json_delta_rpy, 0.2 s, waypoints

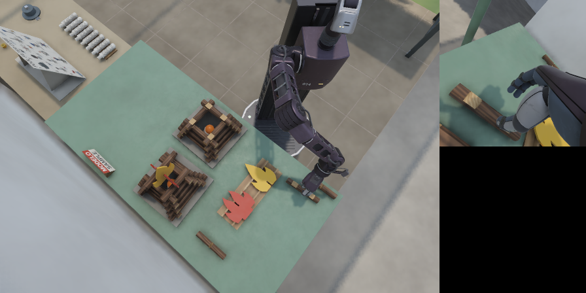R 560 -35 93, 0 0 -100, 80 -60 0, 41, tips 12 13 104, 20 66 105, 5 66 105, -8 34 55, -18 33 50. Base. Camera 742 -425 1225, -31 1 -95, 2 100 0

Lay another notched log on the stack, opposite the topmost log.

{"arm": {"position": {"x": 0.1, "y": -0.2, "z": -29.3}, "rotation": {"roll": 0.0, "pitch": -0.3, "yaw": 0.0}, "thumb": {"thumb_x": 0.0, "thumb_y": -0.5, "thumb_z": 0.2}, "index": {"index_x": 0.0, "index_y": 0.2, "index_z": 0.2}, "middle": {"middle_x": 0.0, "middle_y": -0.1, "middle_z": 0.0}, "ring": {"ring_x": 0.0, "ring_y": 0.0, "ring_z": 0.1}, "little": {"little_x": 0.1, "little_y": -0.3, "little_z": -0.2}}, "base": {"forward": -0.1, "left": 0.1, "turn_left": 0.0}}
